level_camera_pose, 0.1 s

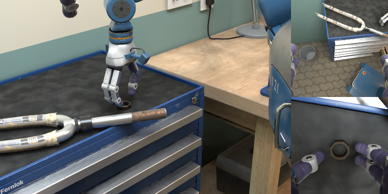R -64 480 1035, 1 100 0, -57 0 -82, 47, tips 0 -33 145, 12 32 146, -12 32 146. L -163 140 526, -34 74 58, 84 -4 54, 126, tips 0 75 145, 12 -74 147, -12 -74 147. Camera 1474, -1 42 91, 100 2 0
R484620509501600500443500418047t500500500i500500500m500500500 L459535381466574558584496554126t500500500i500500500m500500500

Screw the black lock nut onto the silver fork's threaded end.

R484622509501600500444500417047
